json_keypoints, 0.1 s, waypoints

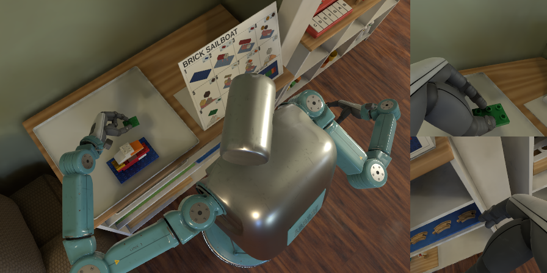R 78 -421 738, 26 79 -55, 76 -52 -40, 96, tips 15 -12 123, 21 106 124, 4 106 125. L 517 207 927, -20 -74 -64, -96 27 -1, 8, tips 15 -29 124, 16 -59 125, 6 -45 63. Base. Camera 99 328 1823, 22 -29 -93, -69 -72 6
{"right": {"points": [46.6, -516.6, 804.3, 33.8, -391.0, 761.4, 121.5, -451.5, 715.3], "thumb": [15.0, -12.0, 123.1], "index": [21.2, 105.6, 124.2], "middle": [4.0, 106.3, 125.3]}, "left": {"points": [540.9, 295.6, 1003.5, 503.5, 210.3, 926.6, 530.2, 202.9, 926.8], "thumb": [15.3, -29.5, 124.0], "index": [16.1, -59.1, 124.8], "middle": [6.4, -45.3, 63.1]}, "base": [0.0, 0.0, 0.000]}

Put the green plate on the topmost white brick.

{"right": {"points": [46.8, -516.2, 805.2, 33.9, -390.7, 762.2, 121.5, -451.1, 716.0]}, "left": {"points": [475.8, 346.9, 1028.5, 456.4, 256.1, 951.8, 476.3, 254.1, 951.7], "thumb": [16.3, -40.6, 121.0], "index": [17.7, -48.4, 120.9], "middle": [6.3, -45.0, 63.7]}, "base": [-0.3, 0.0, -0.001]}
